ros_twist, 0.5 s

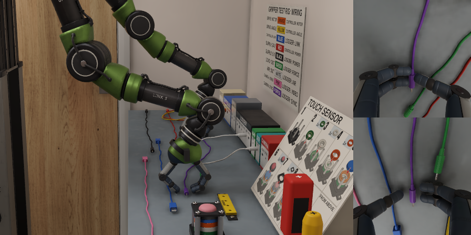R 462 -287 2, 4 -1 -100, 100 7 4, 29, tips 0 -24 130, 12 22 131, -12 21 130. L 535 264 -4, 0 0 -100, -93 -36 0, 4, tips 0 11 125, 12 -10 128, -12 -11 128. Base. Camera 377 -1596 527, 4 97 -23, 100 -4 1

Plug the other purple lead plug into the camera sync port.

right_twist: {linear: {x: 0.003, y: -0.001, z: -0.019}, angular: {x: 0.03, y: 0.11, z: -0.10}}
right_gripper: {position: 0.029}
right_thumb: {thumb_x: 0.000, thumb_y: 0.008, thumb_z: -0.001}
right_index: {index_x: 0.000, index_y: 0.000, index_z: 0.000}
right_middle: {middle_x: 0.000, middle_y: 0.000, middle_z: 0.000}
left_twist: {linear: {x: -0.001, y: 0.000, z: 0.001}, angular: {x: 0.00, y: 0.00, z: 0.00}}
left_gripper: {position: 0.000}
left_thumb: {thumb_x: 0.000, thumb_y: 0.000, thumb_z: 0.000}
left_index: {index_x: 0.000, index_y: 0.000, index_z: 0.000}
left_middle: {middle_x: 0.000, middle_y: 0.000, middle_z: 0.000}
cmd_vel: {linear: {x: 0.000, y: 0.000}, angular: {z: -0.002}}
